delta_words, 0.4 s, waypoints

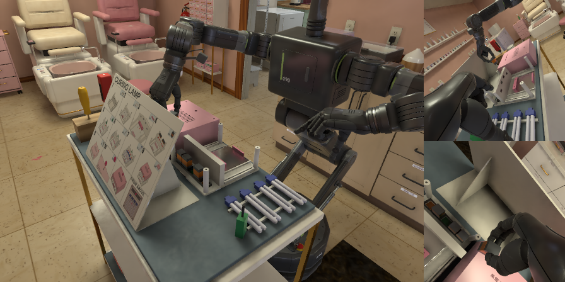R -115 394 796, 15 97 19, -64 25 -73, 15, tips 15 33 124, 23 63 125, 6 63 124, -10 43 56, -22 42 51. L 272 374 609, -37 91 20, 80 42 -43, 65, tips 15 9 124, 15 -99 126, 6 -43 74, -10 -40 66, -22 -39 60. Base. Camera 577, 1 53 85, 100 -2 0

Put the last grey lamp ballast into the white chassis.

R right 85 down 47 near 132 tipnear 2 cw 11 tipleft 2 close 15t501521492i498487496m499489496r500500500l501499501 L right 0 close 1t500500500i500497499m500499499r500500500l500500500 B500500500
